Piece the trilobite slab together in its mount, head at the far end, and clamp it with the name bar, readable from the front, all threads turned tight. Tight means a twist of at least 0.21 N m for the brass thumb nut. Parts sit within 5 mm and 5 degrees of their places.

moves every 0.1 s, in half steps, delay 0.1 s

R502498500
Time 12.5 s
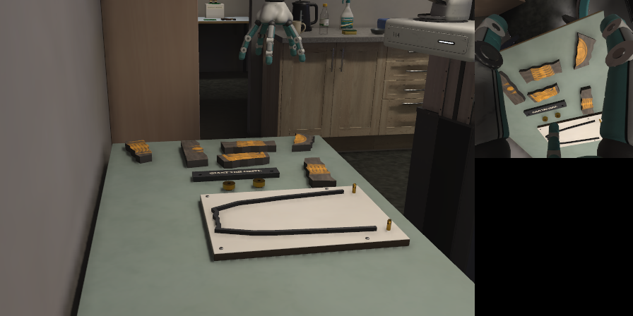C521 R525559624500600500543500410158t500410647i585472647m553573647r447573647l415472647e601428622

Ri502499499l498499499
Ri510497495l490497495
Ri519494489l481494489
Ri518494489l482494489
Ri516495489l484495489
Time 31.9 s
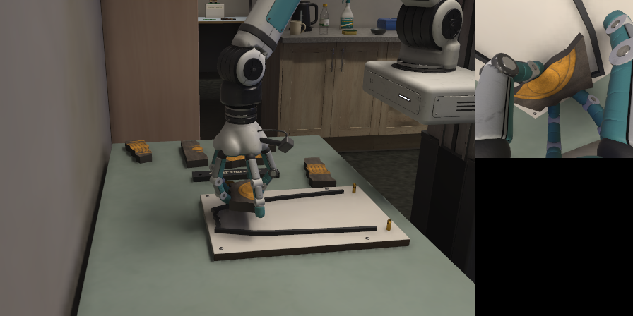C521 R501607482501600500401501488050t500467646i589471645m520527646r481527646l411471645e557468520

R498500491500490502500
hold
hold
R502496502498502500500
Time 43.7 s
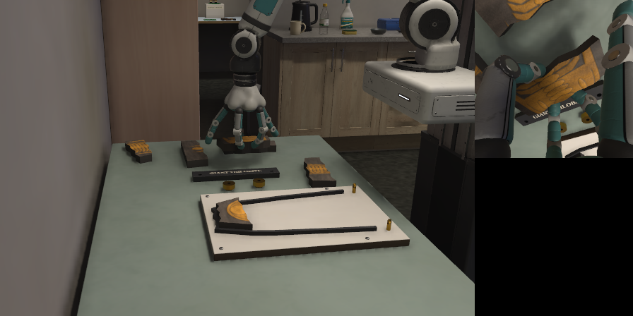C521 R505606569500600500526500404044t500470646i598468642m518524647r483524646l411471645e559457562

R514486423500544500500
R515486401500556500500
R516488387500564500500
R517490383500566500500
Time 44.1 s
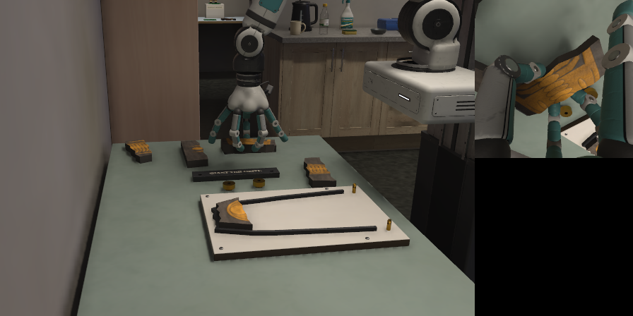C521 R507604551500600501492501400044t500470646i598468642m518524647r483524646l411472645e562455552

R519492383498566500500m493485493
R519494383498568500500
R516496385498568500500
R516500385498568502500
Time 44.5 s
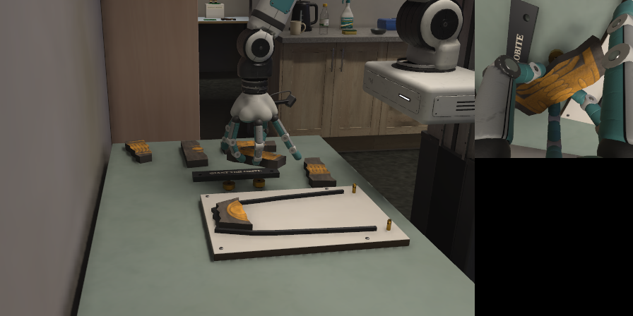C521 R510603525500600501445501416044t500470646i598468642m518524647r483524646l411472645e564455540

R516502385498568502500
R517504383498566500500
R516506387498564500500m494485493r505486494
R514508405498556500500
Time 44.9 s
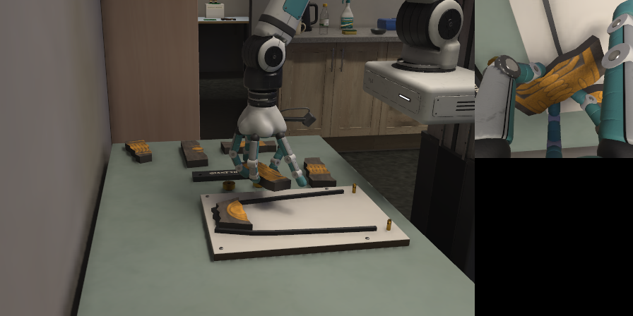C521 R513604500500600501412500453044t500470646i598468642m518524647r483524646l411472645e564459528

R511508425498544500500
R507508450498530500500
R504510472498518500500
R503504488498508500500
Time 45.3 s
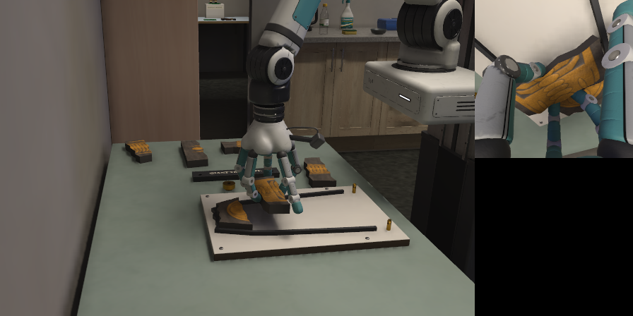C521 R515607485500600501402501480044t500469647i598468642m518524646r483524646l411472645e564463521

hold
R502496502
hold
hold
hold
